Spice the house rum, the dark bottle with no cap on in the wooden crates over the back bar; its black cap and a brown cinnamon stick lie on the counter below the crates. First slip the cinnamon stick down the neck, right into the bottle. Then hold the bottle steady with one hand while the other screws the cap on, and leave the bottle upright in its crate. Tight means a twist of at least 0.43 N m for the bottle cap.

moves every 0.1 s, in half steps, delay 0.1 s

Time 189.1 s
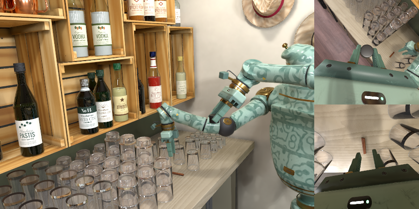C512 R508638567511599495538500593034e572601560 L543567486433574492487500599033e631533440

R497560497500516500500e504530518 L502452470501486502500
R498528501499508503500 L501476483
R498508501 L500490494
hold
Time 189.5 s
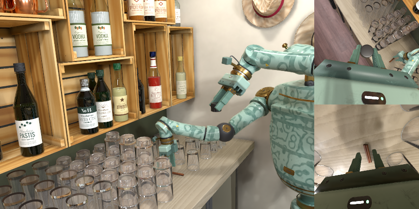C512 R507652565511599494549500587034e572608564 L543556479433573485477499597033e634529442

R501498502500500500500
hold
hold
hold
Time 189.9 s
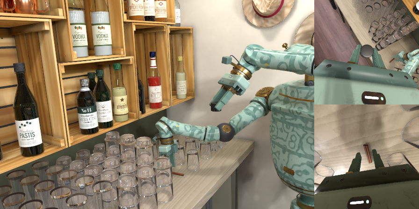C512 R507652566511599493549500587034e572608565 L543556479433573485477500597033e634529442

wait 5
R503502501
R502506499
R502508499
R502506499500498500500
R503506501
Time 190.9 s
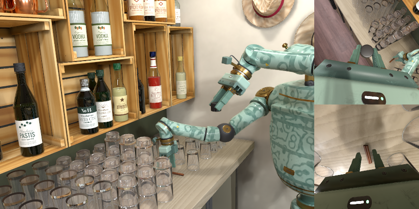C512 R507653565511599493549500587034e573608565 L543556479433573485477500597033e634529442

R502508499
R502510499
R503510501
R501510502
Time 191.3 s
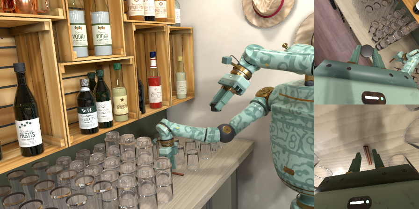C512 R507655565511599494549500587034e573609565 L543556479433573485477500597033e634529442

R500510500
R500510500
R502510499
R503510501
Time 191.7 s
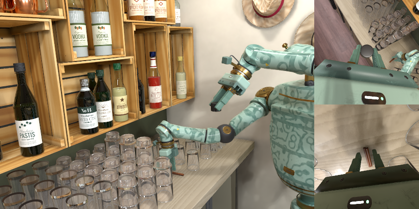C512 R507657565511599494549500587034e573610565 L543556479433573485477500597033e634529442

R500510500
R500510500
R500498500
hold
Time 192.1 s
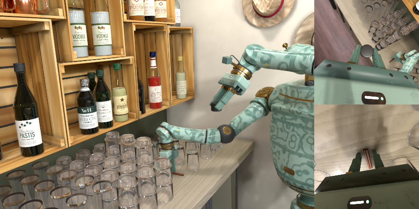C512 R507659566511599493549501587033e573610566 L543556479433573485477500597033e634529442

R500498500
hold
hold
hold
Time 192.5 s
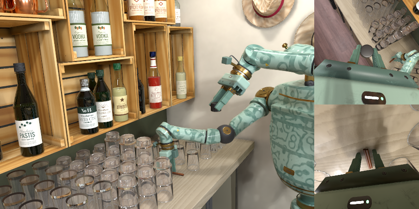C512 R507659565511599494549500587034e573610565 L543556479433573485477500597033e634529442

R500500500500500500478
hold
R503498501
hold
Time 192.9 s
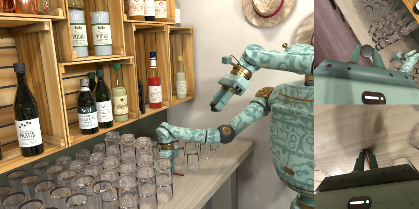C512 R507659565511599494549500587014e573610565 L543556479433573485477500597033e634529442

hold
hold
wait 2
R498470501501500502500
R494440500503500503500
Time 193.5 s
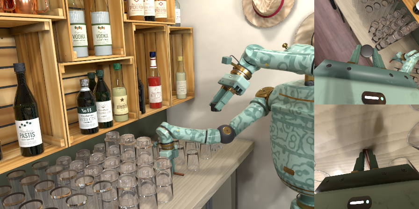C512 R507659566511599494549500587015e573610565 L543556479433573485477500597033e634529442

R483410499506498513500
R473394501509498520500
R470380512513496527500
R476374523517496530500
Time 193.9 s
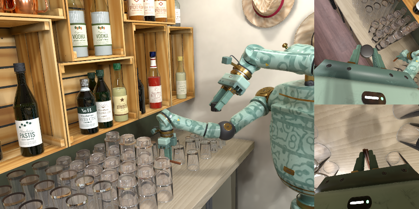C512 R503639566500600499548501588015e572605562 L543556479433573485477500597033e634529442

R486374534519496532500
R494374540520494529500
R498374545522494526500
R498374545522496526500
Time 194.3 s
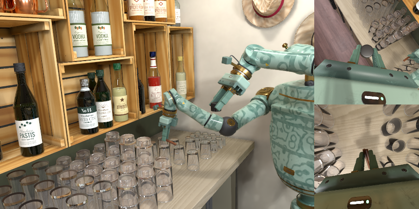C512 R500613573478597511544499590015e573598556 L543556479433573485477500597033e634529442

R498374545520496529500
R498374543521494531500
R495372542522494533500
R492370539520496533500
